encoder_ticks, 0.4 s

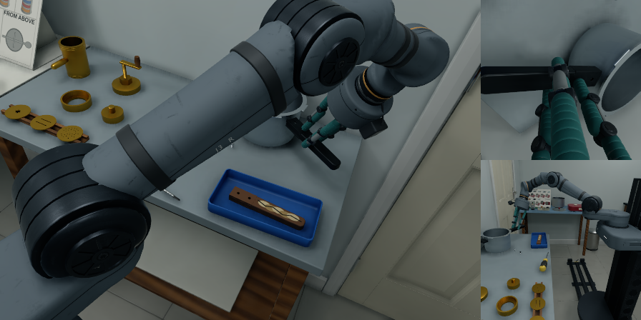R joints 15 17 57 57 7 81 88, 703 -186 100, 26 38 -89, -46 86 23, 32. Torso joints 720. Base. Camera 66 -242 592, 68 23 -69, 41 -91 10
2214,2246,2698,2692,2126,2965,3048,32,720,0,0,2048

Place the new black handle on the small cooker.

2213,2247,2700,2691,2133,2963,3046,24,720,0,0,2048
